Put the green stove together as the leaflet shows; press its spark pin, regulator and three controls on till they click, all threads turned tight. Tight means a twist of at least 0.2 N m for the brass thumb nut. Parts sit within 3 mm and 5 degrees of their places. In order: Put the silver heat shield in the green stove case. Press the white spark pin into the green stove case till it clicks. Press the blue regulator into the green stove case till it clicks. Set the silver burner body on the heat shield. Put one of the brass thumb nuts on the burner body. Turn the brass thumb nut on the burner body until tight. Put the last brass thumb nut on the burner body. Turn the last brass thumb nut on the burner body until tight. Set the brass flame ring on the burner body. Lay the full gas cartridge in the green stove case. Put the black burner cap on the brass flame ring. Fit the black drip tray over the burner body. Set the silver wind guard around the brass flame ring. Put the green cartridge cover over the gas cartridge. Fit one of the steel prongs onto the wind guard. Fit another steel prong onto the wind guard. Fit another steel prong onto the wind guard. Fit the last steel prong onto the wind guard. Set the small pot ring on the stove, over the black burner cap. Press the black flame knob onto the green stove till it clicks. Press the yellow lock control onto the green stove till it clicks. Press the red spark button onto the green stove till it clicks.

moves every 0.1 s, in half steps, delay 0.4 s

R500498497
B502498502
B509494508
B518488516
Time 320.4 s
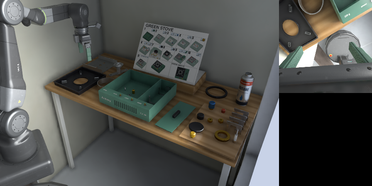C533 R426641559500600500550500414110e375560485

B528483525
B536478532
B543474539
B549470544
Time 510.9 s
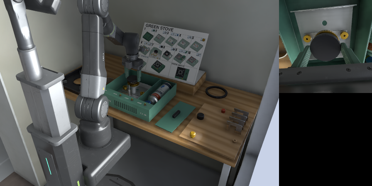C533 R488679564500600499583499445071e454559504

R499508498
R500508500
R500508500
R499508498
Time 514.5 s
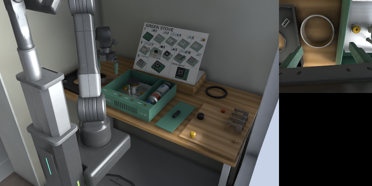C533 R444678584501600500590499456110e439561512

R391518552501492502500
R398518548501492502500
R422514535501494502500
R452508521501496502500
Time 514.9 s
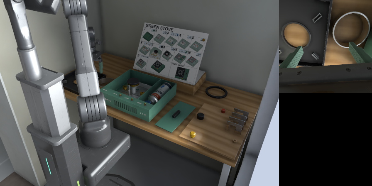C533 R420682596501600500592499462110e428567522

R479502511
hold
hold
R501498497
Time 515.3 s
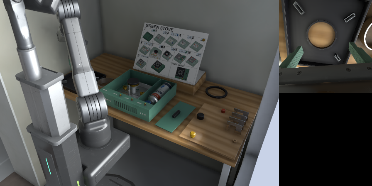C533 R403685604500600500594500466110e420573529

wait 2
R502514499
R502532499
R502550499
R501556497
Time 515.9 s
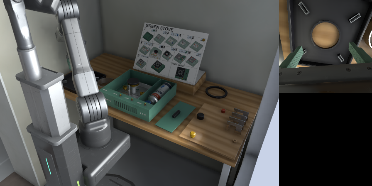C533 R402685604500600500594500466110e419573530

R501556497
R500550500
R502542499
R501534497
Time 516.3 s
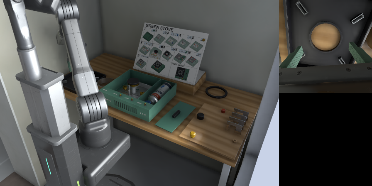C533 R402693604500600500594500466110e417576534

R501518497
hold
hold
R501498497500500500460
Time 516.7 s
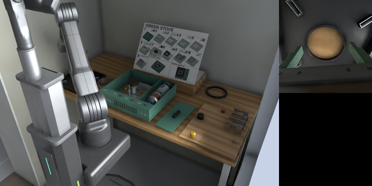C533 R402703604500600500594500467110e415580539

R501498497500500500460
R502498499500500500460
R502498499
R502498499500500500490
R501498497500500500490
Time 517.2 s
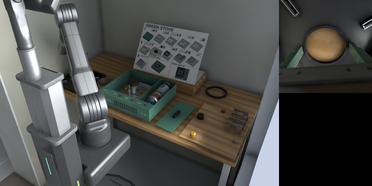C533 R402705604500600500594500466110e415581539

R501498497500500500490
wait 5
R502480499
R503456498
R515422493
R532398483
R559398470
